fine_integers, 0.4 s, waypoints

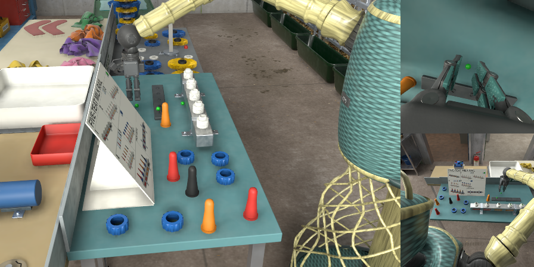R 881 -395 62, -1 0 -100, 13 -99 0, 34. Base. Camera 639 1053 717, -1 -87 -50, -100 1 2
88147,-39473,6230,-31324,-2029,84,3381,0,0,0

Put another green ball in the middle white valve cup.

87417,-40065,5573,-31332,-2030,69,3380,-6,0,-3
